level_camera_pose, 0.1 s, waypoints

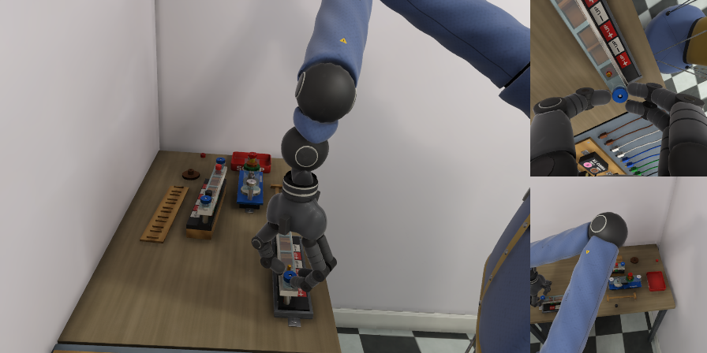R 86 525 640, 1 100 0, 84 -1 -54, 22, tips 0 -23 158, 15 22 160, -15 22 160. Base. Camera 611, 3 45 89, 100 -8 0
R522631410501600500584499446022t500500500i500500500m500500500 B500500500

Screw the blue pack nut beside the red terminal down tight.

R522631410501600500600499502022
